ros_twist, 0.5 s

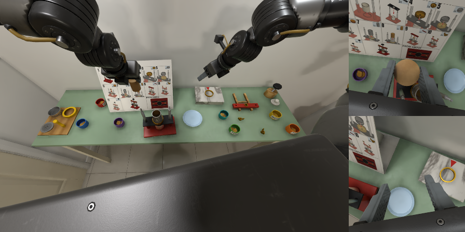R 529 -257 277, 48 22 -85, 42 -91 0, 59. L 522 70 319, 50 -13 -86, -25 -97 0, 38. Base. Camera 117 -15 648, 51 -11 -85, -21 -98 0

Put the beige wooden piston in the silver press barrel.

right_twist: {linear: {x: 0.000, y: -0.001, z: -0.001}, angular: {x: 0.00, y: 0.00, z: 0.00}}
right_gripper: {position: 0.059}
left_twist: {linear: {x: -0.181, y: -0.087, z: -0.123}, angular: {x: -0.01, y: 0.00, z: -0.02}}
left_gripper: {position: 0.029}
cmd_vel: {linear: {x: 0.000, y: 0.000}, angular: {z: 0.000}}
